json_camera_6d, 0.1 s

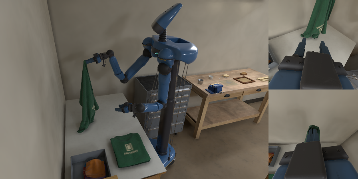R -432 -253 1579, -93 35 -10, -31 -63 71, 2. L -139 160 1500, -84 5 54, 47 -41 78, 50. Base. Camera 1206, 3 -88 -48
{"right": {"position": [-0.432, -0.253, 1.579], "rotation": [-0.189, -0.690, -0.698, -0.314, -0.631, 0.709], "gripper": 0.002}, "left": {"position": [-0.139, 0.160, 1.500], "rotation": [-0.258, -0.910, -0.323, 0.471, -0.411, 0.780], "gripper": 0.050}, "base": [0.000, 0.000, 0.000]}

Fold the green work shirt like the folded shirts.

{"right": {"position": [-0.430, -0.291, 1.556], "rotation": [-0.121, -0.786, -0.606, -0.281, -0.558, 0.781], "gripper": 0.003}, "left": {"position": [-0.137, 0.163, 1.504], "rotation": [-0.214, -0.914, -0.346, 0.494, -0.406, 0.769], "gripper": 0.050}, "base": [0.000, 0.000, 0.000]}
